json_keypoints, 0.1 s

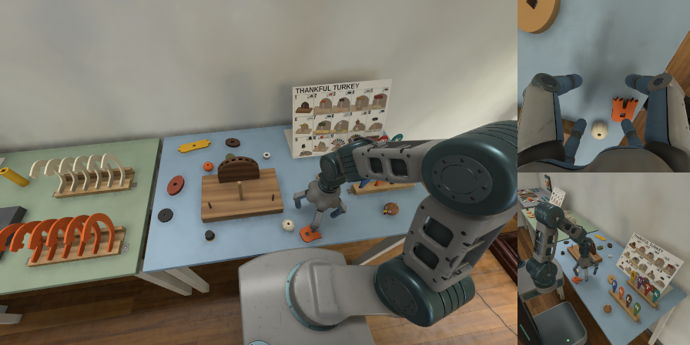R 314 -90 60, 0 0 -100, -91 42 0, 103, tips 0 -61 157, 61 0 157, 0 61 157, -61 0 157. Base. Head -7 54. Camera 12 153 742, 58 -8 -81, -13 -99 0
{"arm": {"points": [314.3, -90.2, 179.8, 369.8, -115.6, 59.7, 258.2, -64.6, 59.9], "thumb": [0.0, -60.8, 157.4], "index": [60.8, 0.0, 157.3], "middle": [0.0, 60.8, 157.3], "ring": [-60.6, 0.0, 157.5]}, "base": [0.0, 0.0, 0.000], "head": [-0.130, 0.945]}

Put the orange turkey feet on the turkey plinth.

{"arm": {"points": [314.3, -90.1, 179.7, 370.1, -115.6, 59.6, 257.9, -64.5, 59.9], "thumb": [0.0, -60.9, 157.2], "index": [61.2, 0.0, 157.3], "middle": [0.0, 61.2, 157.3], "ring": [-60.8, 0.0, 157.4]}, "base": [-11.8, 0.0, 0.004]}
